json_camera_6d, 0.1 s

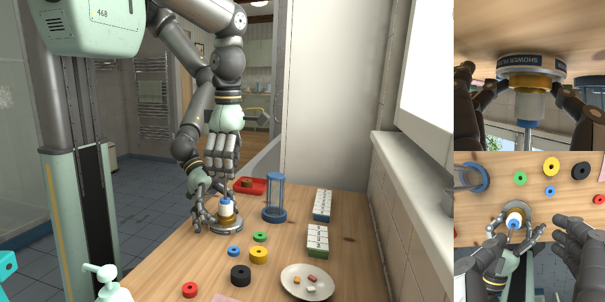R 4 36 645, 1 97 25, -38 24 -90, 62, tips 0 -40 145, 23 39 147, 0 39 147, -23 39 147. L -10 168 735, 53 75 -40, 74 -18 65, 52, tips 0 37 144, 23 -78 145, 0 -33 146, -23 -78 145. Base. Camera 385, 0 -97 -25
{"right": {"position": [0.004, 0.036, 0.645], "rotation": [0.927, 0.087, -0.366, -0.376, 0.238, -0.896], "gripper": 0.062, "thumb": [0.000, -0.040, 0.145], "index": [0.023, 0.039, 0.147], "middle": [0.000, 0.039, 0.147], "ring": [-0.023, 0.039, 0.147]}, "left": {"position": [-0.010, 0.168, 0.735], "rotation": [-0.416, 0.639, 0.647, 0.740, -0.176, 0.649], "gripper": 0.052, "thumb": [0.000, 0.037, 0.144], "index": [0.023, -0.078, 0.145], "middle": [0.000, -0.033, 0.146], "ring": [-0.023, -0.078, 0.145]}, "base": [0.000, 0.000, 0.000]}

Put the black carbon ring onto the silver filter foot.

{"right": {"position": [0.012, 0.052, 0.594], "rotation": [0.927, 0.089, -0.365, -0.376, 0.238, -0.896], "gripper": 0.064, "thumb": [0.000, -0.041, 0.145], "index": [0.023, 0.039, 0.147], "middle": [0.000, 0.040, 0.147], "ring": [-0.023, 0.040, 0.147]}, "left": {"position": [-0.011, 0.171, 0.736], "rotation": [-0.416, 0.635, 0.651, 0.742, -0.177, 0.647], "gripper": 0.037, "thumb": [0.000, 0.005, 0.134], "index": [0.023, -0.078, 0.145], "middle": [0.000, 0.012, 0.127], "ring": [-0.023, -0.078, 0.145]}, "base": [0.000, 0.000, 0.000]}
